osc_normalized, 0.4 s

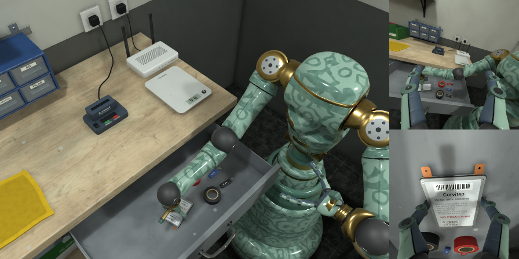R 495 -164 10, -13 -4 -99, 27 -96 0, 63, tips 0 -37 97, 0 37 97. L 364 116 412, -4 -100 -7, -98 2 21, 83, tips 0 50 96, 0 -49 97. Camera 776 216 1021, -44 -46 -77, -72 69 0

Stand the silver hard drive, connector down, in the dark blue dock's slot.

[0.007, -0.002, 0.054, 0.000, 0.000, 0.000, -0.15, 0.000, 0.011, -0.011, 0.000, -0.001, -0.012, 0.000, 0.000, 0.000, 0.000, 0.000, 0.000, -1.00, 0.000, 0.000, 0.000, 0.000, 0.000, 0.000]
